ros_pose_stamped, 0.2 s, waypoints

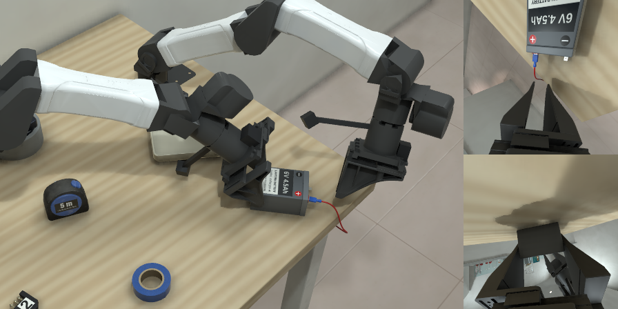R 419 231 29, 62 48 -62, -60 80 2, 70. L 536 315 48, 18 -43 -88, -42 78 -46, 23. Camera 874 -410 921, -44 54 -72, 73 68 6
right_pose: {position: {x: 0.4188, y: 0.2311, z: 0.0287}, orientation: {x: -0.281, y: 0.856, z: 0.144, w: 0.409}}
right_gripper: {position: 0.0700}
left_pose: {position: {x: 0.5363, y: 0.3150, z: 0.0484}, orientation: {x: -0.232, y: 0.942, z: -0.238, w: 0.035}}
left_gripper: {position: 0.0230}

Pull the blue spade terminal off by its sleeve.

right_pose: {position: {x: 0.4189, y: 0.2311, z: 0.0287}, orientation: {x: -0.281, y: 0.856, z: 0.145, w: 0.409}}
right_gripper: {position: 0.0656}
left_pose: {position: {x: 0.5287, y: 0.3066, z: 0.0624}, orientation: {x: -0.261, y: 0.942, z: -0.213, w: 0.012}}
left_gripper: {position: 0.0309}
